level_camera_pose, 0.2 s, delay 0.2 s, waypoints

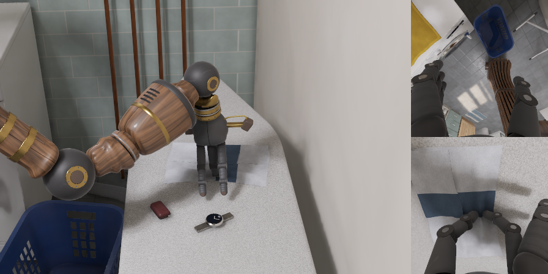R 21 857 1205, 14 99 2, -9 3 -100, 8, tips 0 -12 145, 23 102 130, 0 14 147, -23 103 129. L -714 586 1644, 0 100 0, 74 0 -67, 126, tips 0 76 145, 23 -74 147, 0 -74 147, -23 -74 147. Camera 1755, 0 54 84, 100 1 0
R505714551514599502491503400008t500500500i500500500m500500500r500500500 L321647661500600500574500433126t500500500i500500500m500500500r500500500

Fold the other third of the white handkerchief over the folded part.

R505715552514599502492503400000t500507500m500494500
